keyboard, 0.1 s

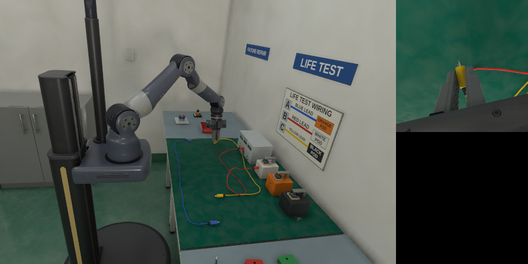R 151 580 1218, 5 97 -25, 90 7 44, 12. Base. Camera 665, 3 40 91, 100 -8 0

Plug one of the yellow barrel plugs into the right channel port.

> d7 r1 s5 i1 e6 l5 x12
